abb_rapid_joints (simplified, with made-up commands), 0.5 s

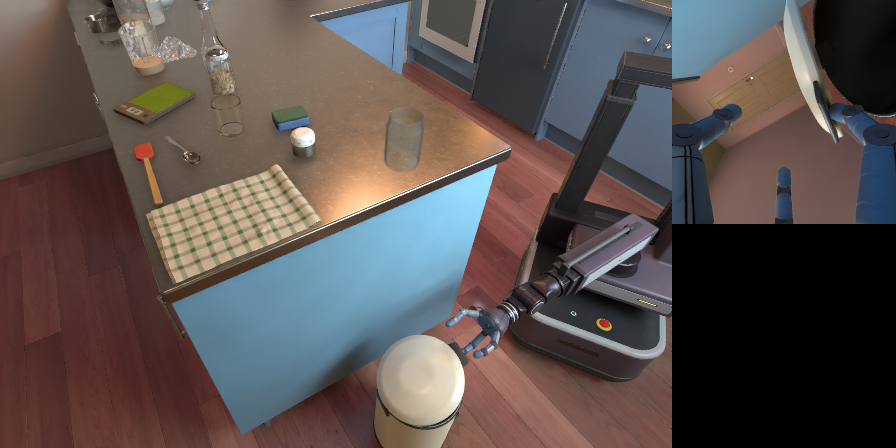R joints 31 11 13 1 -5 -122, 657 -368 500, 85 -52 -9, 41 76 -50, 106, tips 0 -60 147, 54 31 147, -52 30 147. Torso joints 43. Camera 1318 -378 1552, -61 -35 -71, -47 88 -3
MoveAbsJ [31.3,11.2,13.4,1.4,-5.3,-121.6], v10, fine, tool0;
g_MoveTo 105.7;
Set_thumb [0.0,-60.2,146.8];
Set_index [54.1,31.3,146.6];
Set_middle [-51.8,30.0,146.8];
Set_torso [43.2];

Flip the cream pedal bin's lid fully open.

MoveAbsJ [32.0,42.8,44.9,0.6,19.1,-120.5], v300, fine, tool0;
g_MoveTo 102.3;
Set_thumb [0.0,-60.9,146.9];
Set_index [48.8,27.9,146.4];
Set_middle [-52.0,30.1,146.3];
Set_torso [42.0];
